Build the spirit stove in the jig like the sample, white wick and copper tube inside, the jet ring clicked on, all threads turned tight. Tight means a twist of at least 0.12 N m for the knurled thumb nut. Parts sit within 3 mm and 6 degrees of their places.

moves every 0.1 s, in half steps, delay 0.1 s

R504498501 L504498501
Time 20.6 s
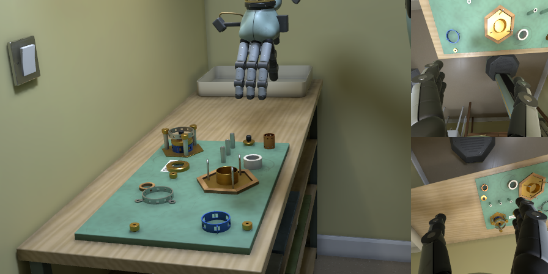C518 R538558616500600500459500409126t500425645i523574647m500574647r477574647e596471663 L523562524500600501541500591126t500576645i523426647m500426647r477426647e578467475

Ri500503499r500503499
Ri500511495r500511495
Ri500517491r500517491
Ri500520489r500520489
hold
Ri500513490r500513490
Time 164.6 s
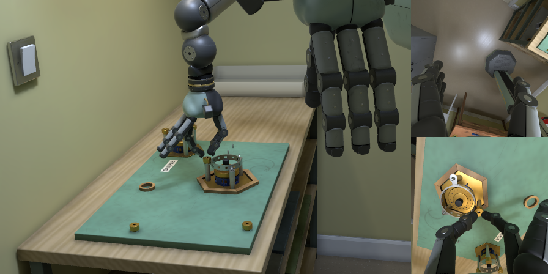C518 R493607556500600500405500469009t500486645i523603629m500513647r477603629e533509611 L526537382499600500493500600126t500576645i523426647m500426647r477426647e598443365

R503498500500390500500
R501500501500390500500e494486498
R500500500500388500500
R501500501500388500500
R503498500499388499500
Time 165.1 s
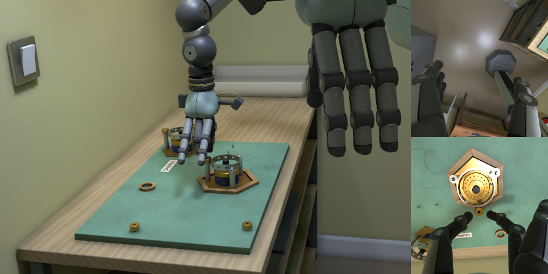C518 R493607556500600500477500403026t500478645i523603629m500521647r477603629e532506611 L526537382499600500493500600126t500576645i523426647m500426647r477426647e598443365

R503498500499388499500e494488495
R501500501500388500500
R501500501500390500500
R501500501500388500500e493486493
R503498500499388499500
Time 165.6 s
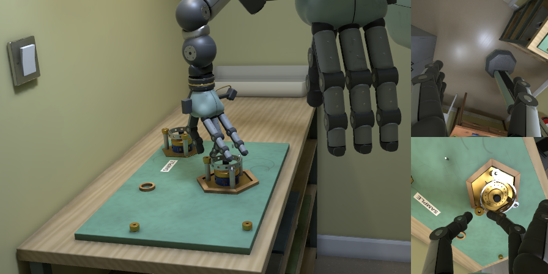C518 R493607556500600500573500432026t500478645i523603629m500521647r477603629e531504610 L526537382499600500493500600126t500576645i523426647m500426647r477426647e598442365

R503498500499390499500
R503498500500388500500
R501498501499388501500
R501500501499390501500
R501500501500390500500
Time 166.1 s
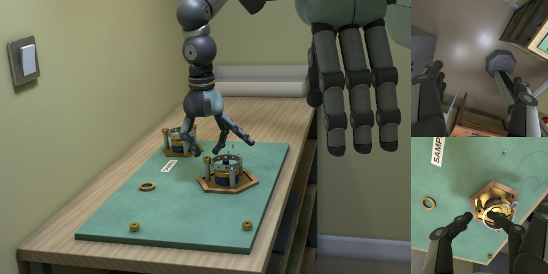C518 R493607556500600500593500538026t500478645i523603629m500521647r477603629e530500610 L526537382499600500493500600126t500576645i523426647m500426647r477426647e598443365

R501498501500388500500
R501498501499388499500
R503498500499388499500e492486491
R503500500500398500500
R501498501500434500500
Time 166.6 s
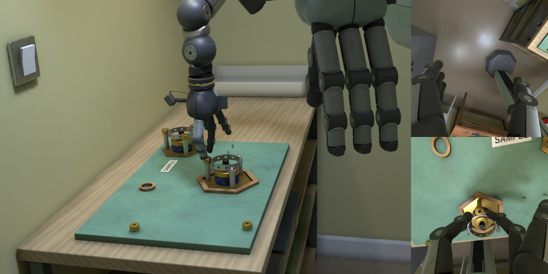C518 R493607556500600500525500597026t500478645i523603629m500521647r477603629e529498609 L526537382499600500493500600126t500576645i523426647m500426647r477426647e598442365

hold
hold
hold
R503510500
R503518500
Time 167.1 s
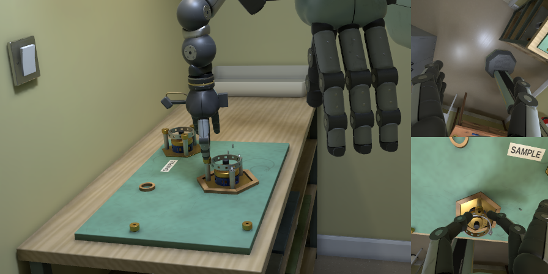C518 R493607556500600500506500600026t500478645i523603629m500521647r477603629e529497608 L526537382499600500493500600126t500576645i523426647m500426647r477426647e598442365

R503518500
R501514501
hold
hold
hold
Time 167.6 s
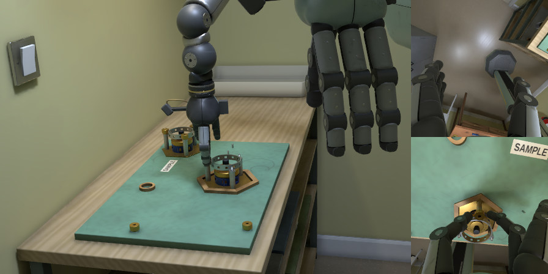C518 R493611556500600500506500600026t500478645i523603629m500521647r477603629e528499607 L526537382499600500493500600126t500576645i523426647m500426647r477426647e598442365

Rt500503500m500496500
Rt500505500m500494500
hold
R503500500t500505500m500494500
Rt500505500m500499499
Rt500506498m500488496
Rt500519491i500497503m500469483r500497503
Rt500530482i500494505m500454468r500494505
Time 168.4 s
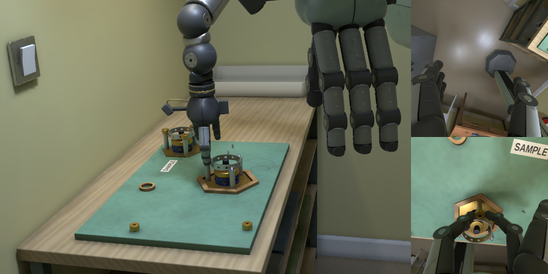C518 R493611556500600500506500600016t500483645i523603629m500517647r477603629e528499607 L526537382499600500493500600126t500576645i523426647m500426647r477426647e598442365

Rt500532480i500492506m500452464r500492506
Ri500493505r500493505
R500496500500518503500i500494505m500453465r500494505
R499496501500552503500i500493504r500493504
R500498500500576500500t500529483i500493504m500455468r500493504e500506500
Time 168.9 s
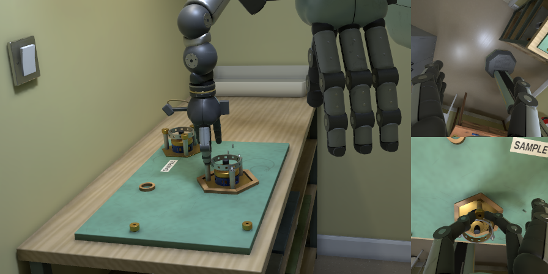C518 R493611556500600500511500599012t500485644i523594636m500515646r477594636e528499607 L526537382499600500493500600126t500576645i523426647m500426647r477426647e598442365

R501496501500582500500t500524488i500495503m500461476r500495503
R503496500500564500500
R503498500499532501500t500526486m500458473
Rt500529483m500455468
Rt500531482m500453465
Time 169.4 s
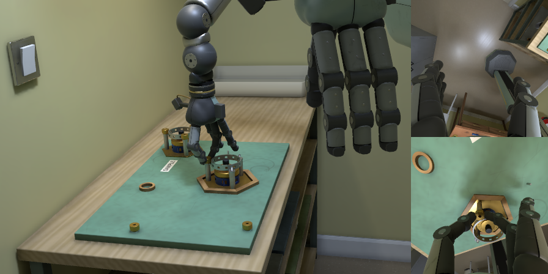C518 R493611556500600500563500578012t500485644i523584643m500515646r477583643e529501608 L526537382499600500493500600126t500576645i523426647m500426647r477426647e598442365

R501498499500500500500
Rt500517492i500503498m500472486r500503498
Rt500499500i500501500m500499500r500501500
Rm500500501
R503498500t500499500m500500499
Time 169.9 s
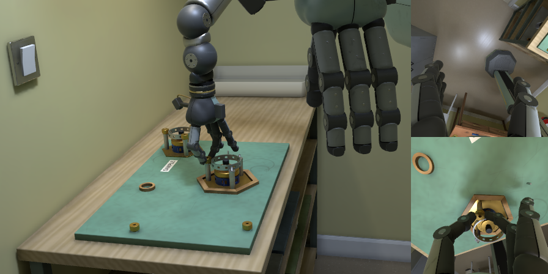C518 R493611556500600500563500578013t500485644i523583644m500516646r477583644e529501608 L526537382499600500493500600126t500576645i523426647m500426647r477426647e598442365

Rt500499500m500500499
Rt500499500m500500499
Rt500496500i500503498m500503500r500503498
Rt500496500m500503500
hold
Rt500499500i500500501m500501500
R501498501500478500500
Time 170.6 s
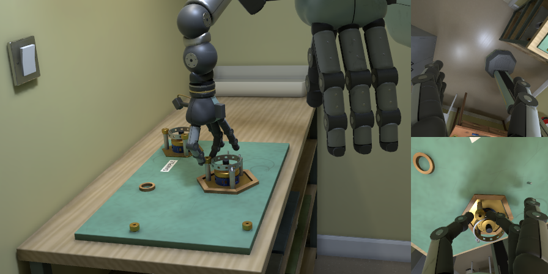C518 R493611556500600500563500577023t500480644i523586642m500520646r477586642e529501608 L526537382499600500493500600126t500576645i523426647m500426647r477426647e598442365

R501498501500440500500i500499501
R501498501500412500500i500506496r500505497
R503498500500404500500t500499500r500511493e491484492
R503498500500426500500i500512492
R500498500500464500500t500498501i500507495m500501500r500510492
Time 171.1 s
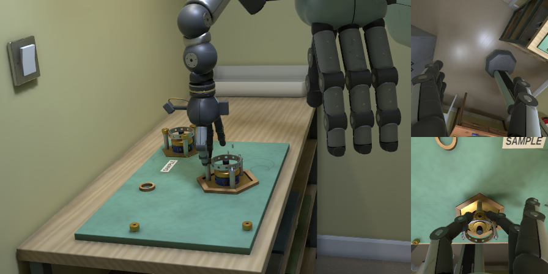C518 R493611556500600500511500599023t500479644i523590640m500520646r477591639e528499607 L526537382499600500493500600126t500576645i523426647m500426647r477426647e598442365

Rr500507494
Ri500504497r500507494
Ri500504496r500504496
Rt500503500i500506494m500497500r500504496
R504498501t500505500m500495500
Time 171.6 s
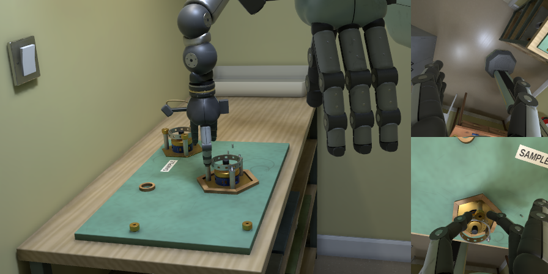C518 R493611556500600500496500600026t500477645i523597634m500521646r477600631e528498607 L526537382499600500493500600126t500576645i523426647m500426647r477426647e598442365

Rt500505500r500503497
Rt500505500m500495500
Rt500505500m500499500
Rt500505500m500501500
Rt500506498i500504496m500490497
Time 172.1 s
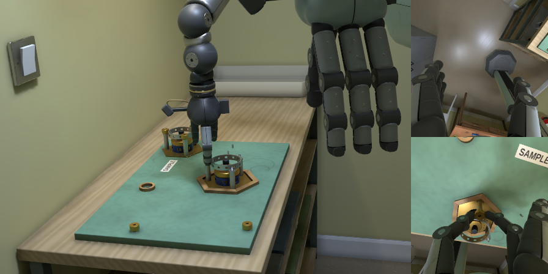C518 R493611556500600500496500600017t500483646i523598633m500518647r477599633e528498607 L526537382499600500493500600126t500576645i523426647m500426647r477426647e598442365

Rt500519491i500502498m500470485r500501499
Rt500529483i500499501m500455470r500498502
Rt500531481i500496503m500455468r500495504
R501498501t500525486i500494505m500462476r500493505
Rt500521489i500493505m500467481r500493505
R503498503500522500500t500524487i500494504m500462477r500494504
R503498503500560500500t500527484m500458472r500494504
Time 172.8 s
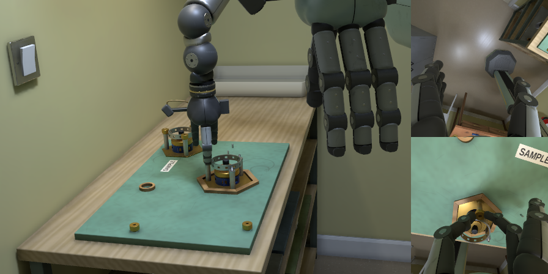C518 R493611556500600500502500600012t500485644i523590639m500515646r477590639e528499607 L526537382499600500493500600126t500576645i523426647m500426647r477426647e598442365

R501498501500586500500t500523488i500496502m500465479r500495503
R503498500499596501500t500517492i500495503m500472486r500495503e503510503 Le496500502
R503498500499576501500t500519490m500469483
R503498500500538500500t500523488i500496502m500464479
Rt500526486i500498501m500460475
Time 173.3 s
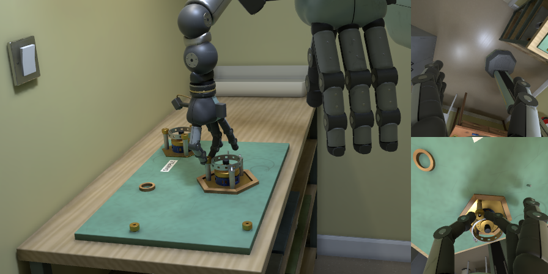C518 R493611556500600500563500578013t500484644i523584643m500515646r477584643e529501608 L526537382499600500493500600126t500576645i523426647m500426647r477426647e598442365

Rt500529483m500457471
Rt500532480i500499500m500454466
Rt500517492m500473487
Rt500499500i500501500m500499500
Ri500501500m500501500
Rt500499500
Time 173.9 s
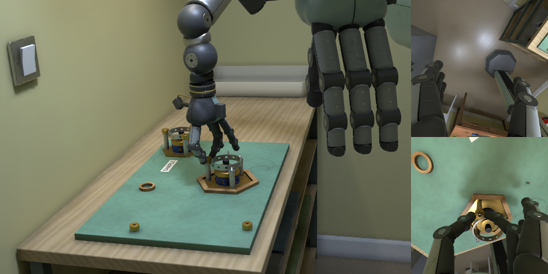C518 R493611556500600500563500578015t500484644i523583643m500516647r477584643e529501608 L526537382499600500493500600126t500576645i523426647m500426647r477426647e598442365

Rt500499500
Rt500499500m500500499
Rt500496500m500503500
Rt500496500
Rm500503500
Rt500499500
R501498501500478500500
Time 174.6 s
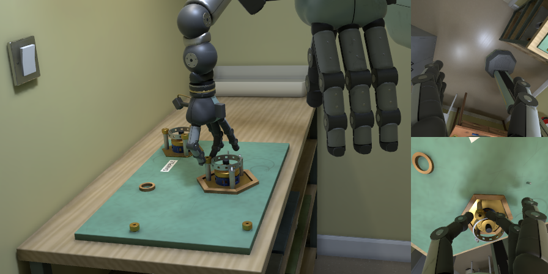C518 R493611556500600500563500578023t500479644i523583644m500520646r477584643e529501608 L526537382499600500493500600126t500576645i523426647m500426647r477426647e598442365

R501498501500440500500
R501498501500414500500i500505497r500504497
R503498500500404500500t500499500i500510494r500510493
R503498500500424500500i500511493r500514490e492486491
R501498501499464501500i500510493r500513491
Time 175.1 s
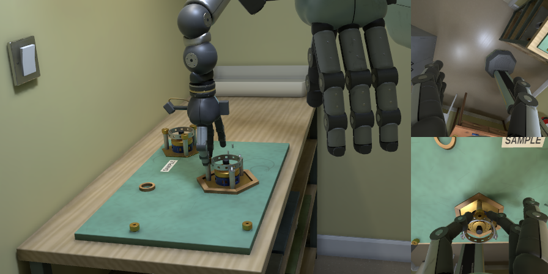C518 R493611556500600500511500599024t500479644i523586642m500521646r477587641e528499608 L526537382499600500493500600126t500576645i523426647m500426647r477426647e598442365

Rr500510492
R503500503500500500500i500504496
hold
Rt500503500i500509492m500498500r500503497
Rt500504500m500496500r500505496
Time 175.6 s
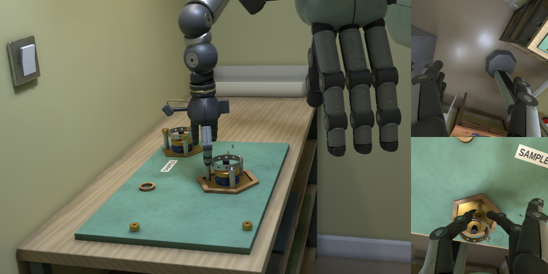C518 R493611556500600500495500600025t500478645i523593637m500521646r477598634e528498607 L526537382499600500493500600126t500576645i523426647m500426647r477426647e598442365

hold
Rt500504500m500496500
Rt500504500m500496500
Rt500504500m500496500
Rt500499500m500499500
Rt500512495i500503497m500481492r500499500
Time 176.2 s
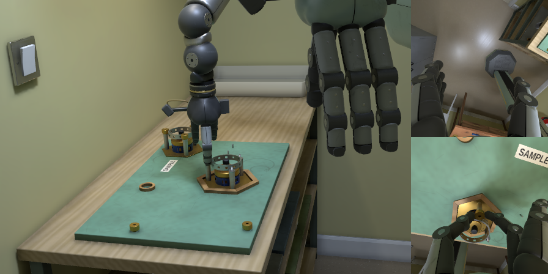C518 R493611556500600500496500600017t500483645i523598633m500517647r477602630e528498607 L526537382499600500493500600126t500576645i523426647m500426647r477426647e598442365

Rt500525487i500501500m500463478r500497503
Rt500533480i500497502m500453466r500494505
Rt500527485i500494504m500460474r500493506
Rt500523489i500494505m500467481r500492506
R503496500500522500500t500523489i500493504m500466480r500493505
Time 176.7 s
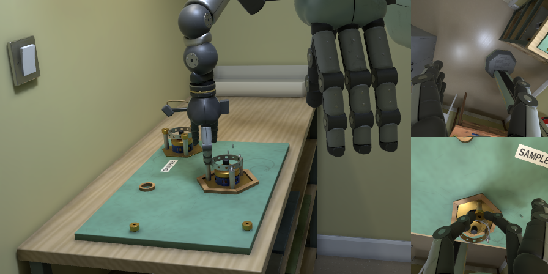C518 R493611556500600500495500600012t500485644i523594636m500514646r477595636e528498607 L526537382499600500493500600126t500576645i523426647m500426647r477426647e598442365

R503498500500560500500t500526486i500493504m500462476
R503498500500588500500t500529483i500493504m500458471
R506498500500598500500t500532481i500493504m500454467
R510498498500578500500i500493504
R515500495499538499500i500494503m500460470
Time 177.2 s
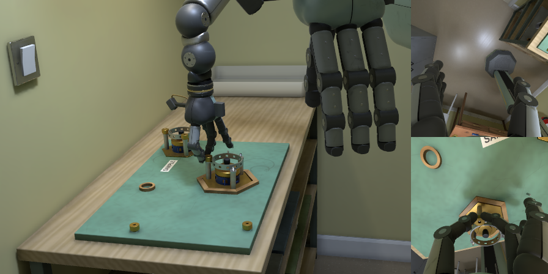C518 R492611557499600500556500583000t500492641i523584642m500500639r477587642e529501608 L525537382499600500493500600126t500576645i523426647m500426647r477426647e598442365

R515502495t500525485i500496502m500470478
Ri500497501
Rt500491504i500523485m500510507r500516487
Rt500489504m500518507r500517487
Rt500486503m500521506
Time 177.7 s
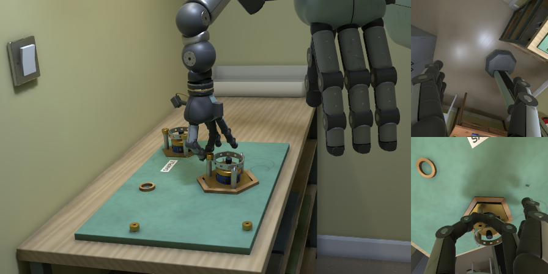C518 R492611557499600500564501577000t500491642i523589639m500501641r477591638e530501609 L526537382499600500493500600126t500576645i523426647m500426647r477426647e598442365

Rt500487503m500524506
Rt500492501m500525506
Rm500515503r500501499
Rt500499500m500502500
R499500501500478500500e491490492
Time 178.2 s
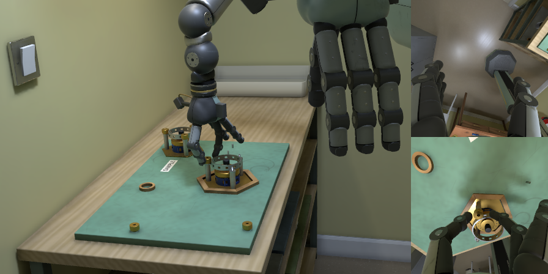C518 R494611556500600500563500577033t500477645i523602629m500528648r477601630e530502609 L526537381499600500493500600126t500576645i523426647m500426647r477426647e598442365

R499500501500440500500m500494499r500502498
R501498501500412500500m500495499r500502498
R503498500500404500500
R503498500500424500500
R503498500500464500500m500499500
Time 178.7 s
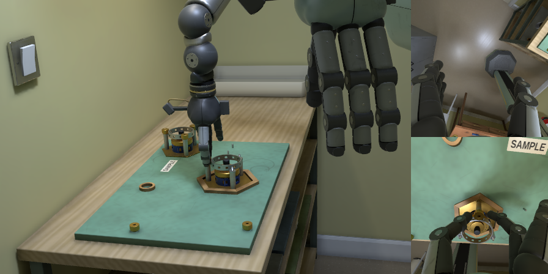C518 R493611556500600500504500600027t500477645i523602629m500522646r477601631e528499608 L526537382499600500493500600126t500576645i523426647m500426647r477426647e598443365

Rr500503497
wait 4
Rt500501500
R504500501
hold
hold
Rt500502500m500499500r500502498
Rt500505500m500495500
hold
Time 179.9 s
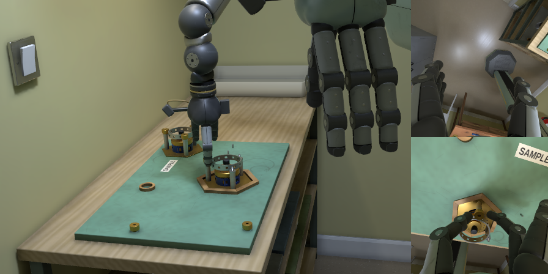C518 R494611556500600500496500600026t500477645i523602629m500521646r477601631e528499608 L526537382499600500493500600126t500576645i523426647m500426647r477426647e598443365

R501498501t500506500m500495500
Rt500506500m500495500
Rt500506500m500495500
Rt500507498m500491497r500502498
Rt500519491i500497502m500473486r500499500
Rt500527485i500494505m500461475r500496503
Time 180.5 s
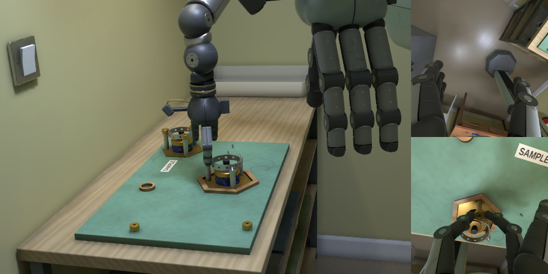C518 R493611556500600500496500600015t500483646i523602629m500515647r477600632e528499607 L526537382499600500493500600126t500576645i523426647m500426647r477426647e598443365

Rt500522489i500494505m500469483r500493505
Rt500517492i500494505m500474487r500494505
Rt500520490i500494505m500470483
R503498503500506500500t500524487i500493505m500465479r500499500
R503498503500540500500t500519491i500493505m500472485r500498501
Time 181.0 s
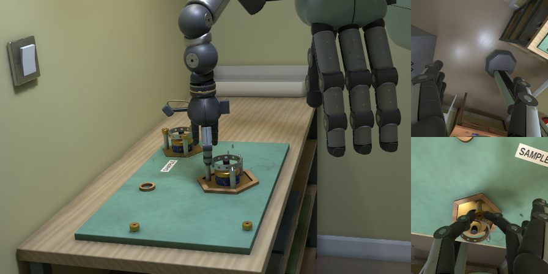C518 R493611556500600500496500600013t500484645i523595636m500514646r477590640e528499607 L526537382499600500493500600126t500576645i523426647m500426647r477426647e598443365

R503498500500576500500i500494504r500497502e501504501
R501498499499594501500t500522489i500495503m500467482r500495503
R499498501500592503500t500525487m500464478r500496502
R497498503501558501500t500528484m500460474r500499501
R499498501500522500500t500531481i500497501m500457469r500499500
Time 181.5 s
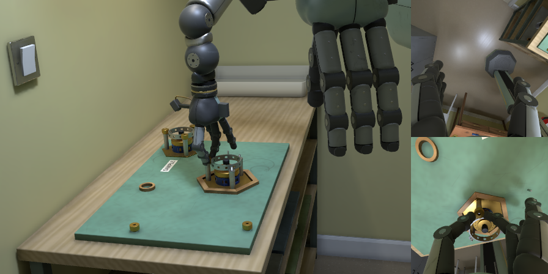C518 R494611556500600500556500583012t500484645i523586641m500514646r477585642e529501609 L526537382499600500493500600126t500576645i523426647m500426647r477426647e598443365

Rt500532480i500497501m500455467r500498501
Ri500497502r500502498
Rt500525487i500498501m500464478r500505497
Rt500509497i500501500m500486495r500506497
Rt500499500i500501499m500500501r500503498
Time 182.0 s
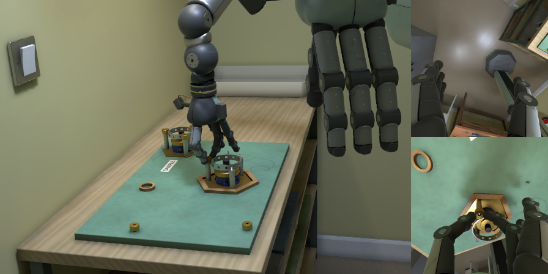C518 R494611556500600500563500578011t500485644i523583643m500514646r477582644e529501608 L526537382499600500493500600126t500576645i523426647m500426647r477426647e598443365

Rm500501500
Rt500499499
R501500501m500500499r500498501
Rt500497500i500503499m500502500r500501500
Rt500496500m500503500r500500501
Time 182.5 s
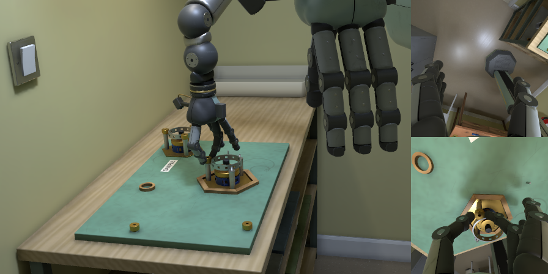C518 R494611556500600500563500578017t500482644i523584642m500517646r477584643e529501609 L526537382499600500493500600126t500576645i523426647m500426647r477426647e598443365

Rt500496500i500502499m500503500r500501500
Rt500498500m500503499r500502499
R503500500500494500500
R503498500500460500500m500503500
R503498500500424500500
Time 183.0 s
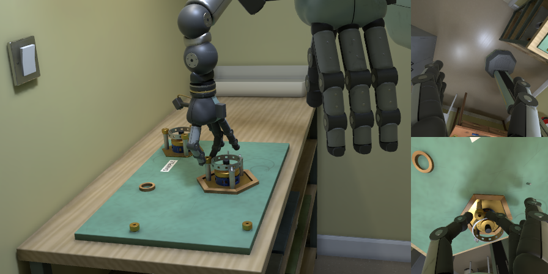C518 R494611556500600500559500581023t500478644i523586641m500520645r477586642e529501609 L526537382499600500493500600126t500576645i523426647m500426647r477426647e598443365

R501498501500406500500i500505497m500501501r500505497e491484492
R501498501500408500500i500510493m500500501r500507495
R500498500500442500500t500499501i500512492r500512491
Rt500499500i500511492r500510493
hold
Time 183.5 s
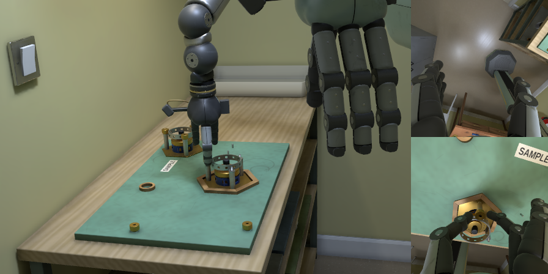C518 R493611556500600500496500600025t500478645i523596635m500521646r477593637e528498607 L526537382499600500493500600126t500576645i523426647m500426647r477426647e598442365

Rt500499500r500505496
Rt500501500i500503497m500498500r500506495
Rt500504500m500495500
R503498503
Rt500504500m500495500r500501499
